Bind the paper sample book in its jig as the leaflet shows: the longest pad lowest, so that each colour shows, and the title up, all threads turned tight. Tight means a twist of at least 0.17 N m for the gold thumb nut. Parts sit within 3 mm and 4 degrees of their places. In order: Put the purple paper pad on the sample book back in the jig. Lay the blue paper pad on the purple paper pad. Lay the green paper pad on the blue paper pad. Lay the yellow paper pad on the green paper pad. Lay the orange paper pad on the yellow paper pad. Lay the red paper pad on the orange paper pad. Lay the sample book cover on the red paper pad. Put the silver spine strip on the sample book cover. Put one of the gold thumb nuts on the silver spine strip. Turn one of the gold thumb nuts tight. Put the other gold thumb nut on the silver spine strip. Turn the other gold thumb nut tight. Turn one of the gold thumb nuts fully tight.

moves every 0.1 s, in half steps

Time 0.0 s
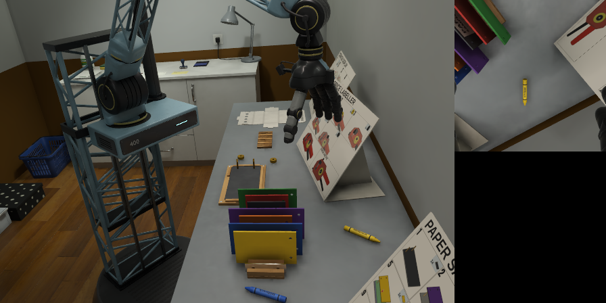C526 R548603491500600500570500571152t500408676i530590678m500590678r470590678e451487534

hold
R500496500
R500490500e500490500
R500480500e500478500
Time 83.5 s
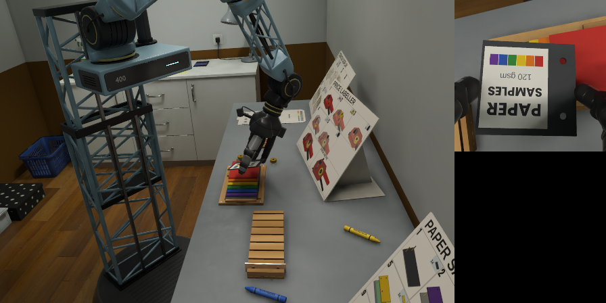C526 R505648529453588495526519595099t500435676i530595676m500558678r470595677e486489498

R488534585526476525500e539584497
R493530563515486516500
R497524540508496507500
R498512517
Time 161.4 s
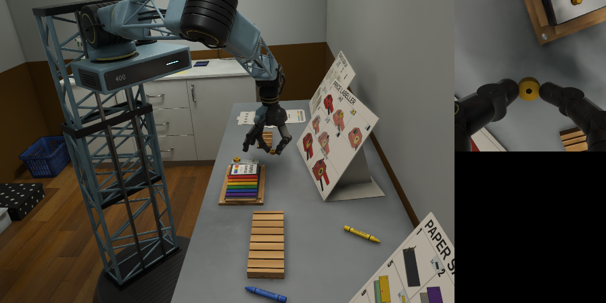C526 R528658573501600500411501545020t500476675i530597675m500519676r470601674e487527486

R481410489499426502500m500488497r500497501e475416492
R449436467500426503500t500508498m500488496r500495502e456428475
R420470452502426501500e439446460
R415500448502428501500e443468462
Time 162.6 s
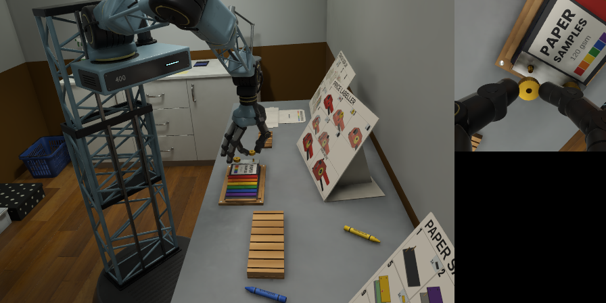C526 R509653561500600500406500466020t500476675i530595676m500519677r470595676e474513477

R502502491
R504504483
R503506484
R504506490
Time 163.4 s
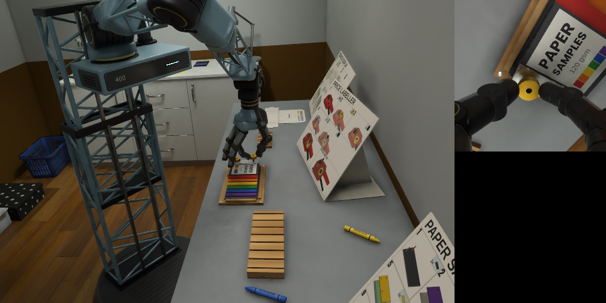C526 R510656558500600500406500466020t500476675i530595676m500519677r470595677e473514476

R502510501
R502510501500506500500
R502506501500536500500e491524487
R500502500498568499500
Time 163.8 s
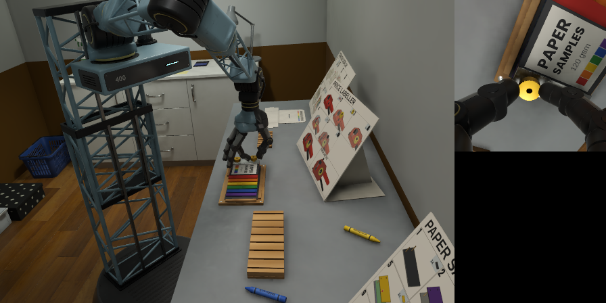C526 R510658558500600500402500483020t500476675i530595676m500519676r470595677e473517475

R500502500498584499500e481538479
R502502501500588500500
R502502501500588500500e482540481
R502502501498586499500e480544480
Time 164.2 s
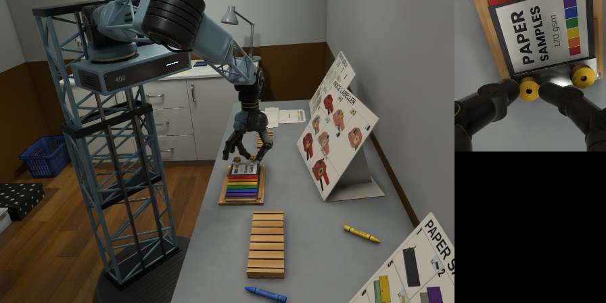C526 R510658558500600500411500546019t500477675i530595676m500519676r470595677e469525471

R500502500498586499500
R500500500500574500500e484534488
R501500498500552500500
R501500498500550500500e488524492
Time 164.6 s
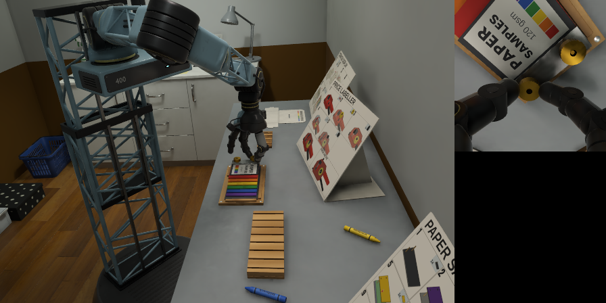C526 R510657558500600500444500583019t500477675i530595676m500519676r470595677e465532468

R500500500498566499500e487536491
R500500500498580499500
R500500500500584500500e481540489
R500500500500586500500e476548488
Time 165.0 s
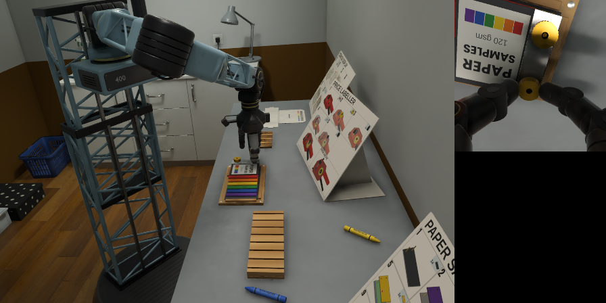C526 R510657558500600500501500600019t500477675i530595676m500519676r470595677e462539465

R500500500500586500500e476546488
R500500500498586499500e481542491
R500500500498586499500e478546492
R500500500500586500500e478548494
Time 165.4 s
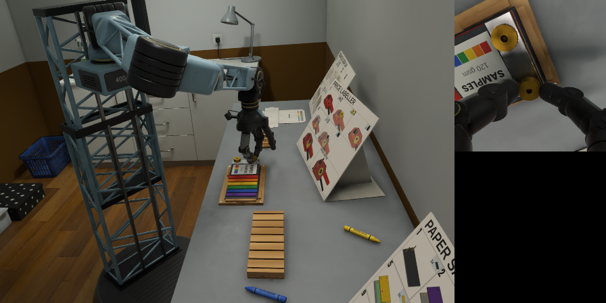C526 R510657558500600500562500578019t500477675i530595676m500519676r470595677e457550463

R500500500500584500500e480546496
R500500500500584500500e479548497
R499500502500586500500e476552497
R499500502500586500500e477550499
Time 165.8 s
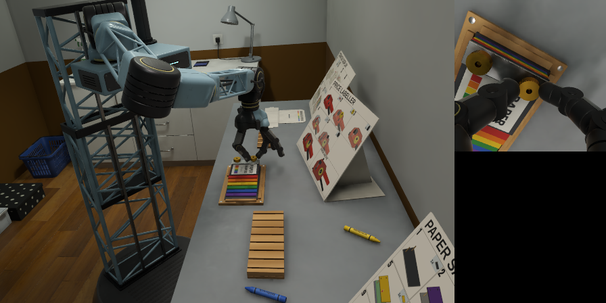C526 R510657558500600500597500525019t500477675i530595676m500519676r470595677e452560462

R499500502498586499500e480548501
R499500502497584500500e482554506
R499500502500584500500
R499500502500586500500e476554506
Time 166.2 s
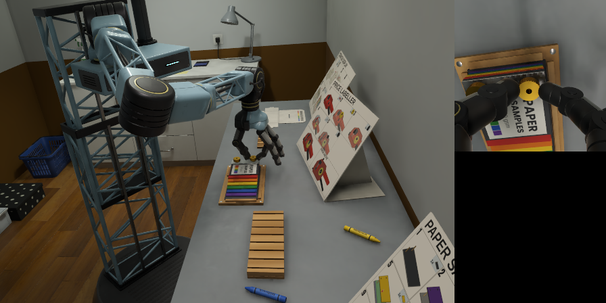C526 R510657558500600500592500461019t500477675i530595676m500519676r470595677e447571463

R499500502500584500500e478556510
R500500503498580499500e492528506
R499500502498574499500e503500503
R499500502500566500500
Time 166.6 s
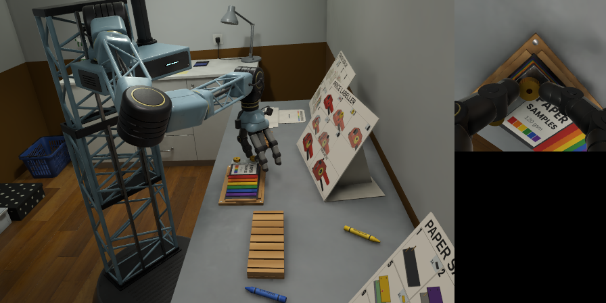C526 R510657558500600500555500416019t500477675i530595676m500519676r470595677e444578464

R500500503500540500500
R500500503500514500500m500486495
hold
hold
R499500502t500505498m500489496
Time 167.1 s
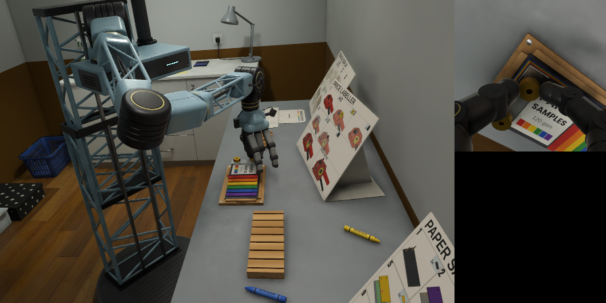C526 R510657558500600500544500410020t500477675i530595676m500520677r470595677e443580464

Rt500502500m500496499
Rt500499500m500501500
hold
Rt500499500
Rt500499500m500500499
Rt500499500i500502499r500502499
R500494500t500499500
R500488500m500499500
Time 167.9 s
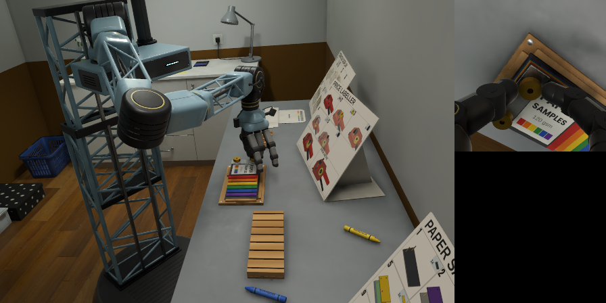C526 R510657558500600500544500410024t500475676i530596675m500522676r470596676e444579464

R500482500
R500478500500494500500t500499500i500512494m500501501r500512493
R500484500500464500500i500516491m500502501r500517490e511474496
R500494500500432500500t500499500i500520487m500502501r500519488e517458493
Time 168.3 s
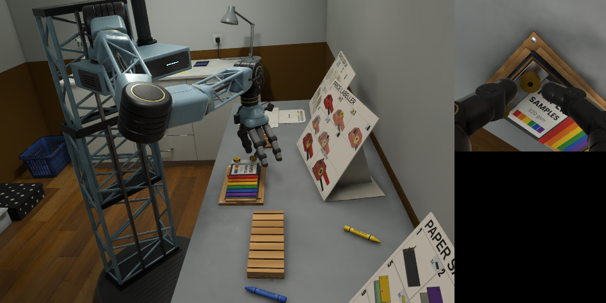C526 R510653558500600500560500420025t500474676i530608669m500523677r470609669e445575463

R500500500502416501500i500517489m500502501r500515489e521450494
R500500500502414501500i500512491r500512491e521446494
R498500499502414501500r500508494e518452497
R498498499500414500500i500503497
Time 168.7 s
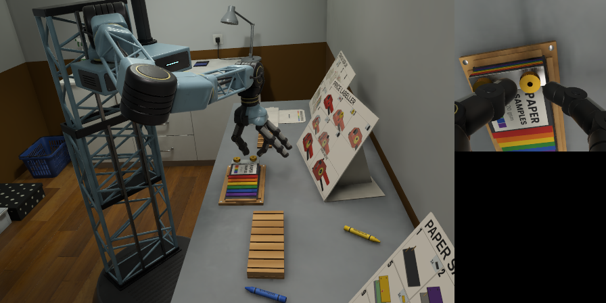C526 R510653558500600500596500474027t500474676i530623658m500524678r470624658e450564462

R500498500500414500500r500501499e520452499
R500500500502414501500
R501500498502416501500e516456500
R500498497500416500500i500501500r500502498e514460502
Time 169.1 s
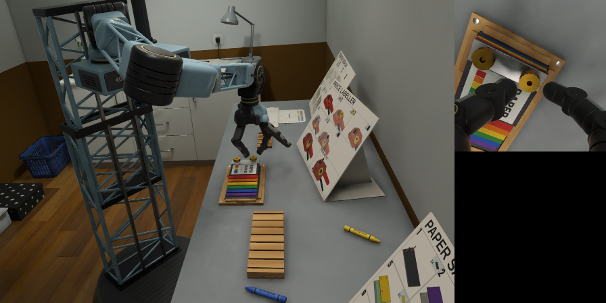C526 R510653558500600500593500538027t500474676i530624657m500524678r470622659e454553462

R500498500500416500500r500503497
R500500500502414501500e517456504
R500500500502416501500
R498498499502418501500r500504496e515464507
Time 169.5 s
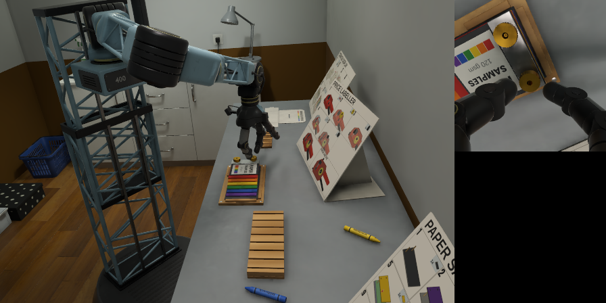C526 R510653558500600500551500586027t500474676i530625657m500524678r470622660e458544464

R498498499500418500500
R501500498501418498500
R500500500502418501500e513466509
R500498500502418501500
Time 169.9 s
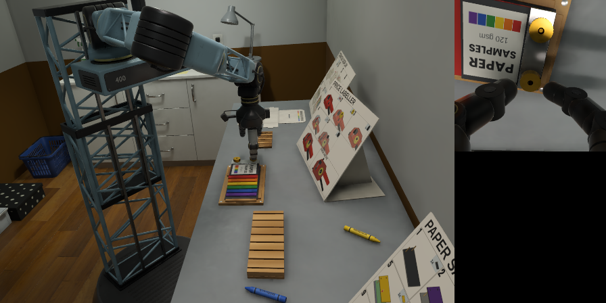C526 R510653558500600500491500600027t500474676i530625657m500524678r470622659e462535465

R500498500500418500500e515468510
R501498498500418500500e515468510
R498502499502418501500
R500502500502418501500e517466514
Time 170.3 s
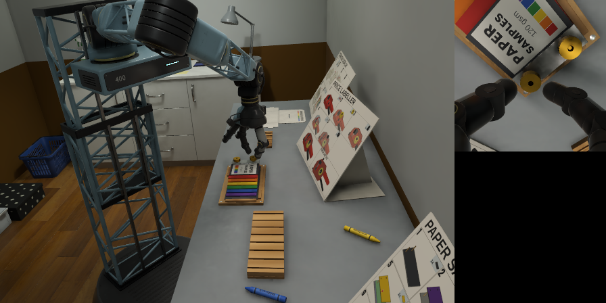C526 R510653558500600500434500575027t500474676i530625657m500524678r470622659e465528468

R500498500500418500500e514468512
R500498500500418500500
R500498500500418500500e514468512
R500500500500418500500
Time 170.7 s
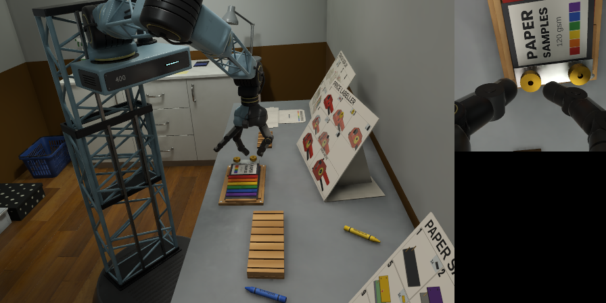C526 R510653558500600500402500522027t500474676i530625657m500524678r470622659e469520471

R498500499502418501500e511468512
R500500500502418501500e513474516
R500500500500418500500
R500498500500418500500e514472517
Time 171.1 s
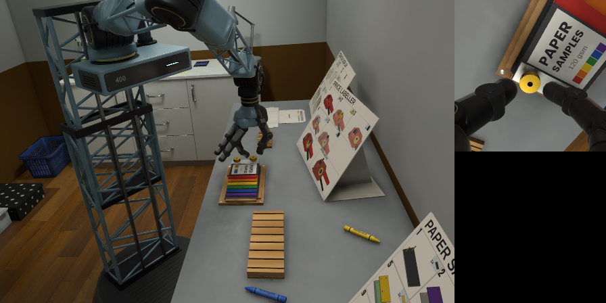C526 R510653558500600500408500460027t500474676i530625657m500524678r470622659e472514475

R500498500502418501500
R498500499502418501500e511476515
R501500498500420500500
R500500500500440500500e509482513
